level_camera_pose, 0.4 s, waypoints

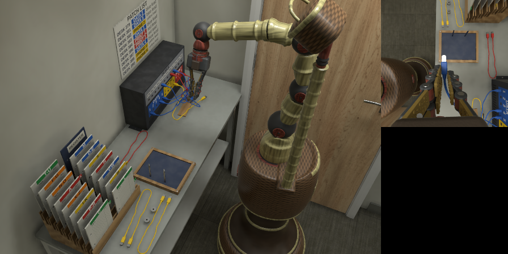R 15 1095 1308, -13 95 -29, -93 -1 37, 10. Camera 2308, 0 71 71, 100 0 0
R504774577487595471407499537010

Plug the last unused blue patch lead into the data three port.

R502764574485593468408499540000
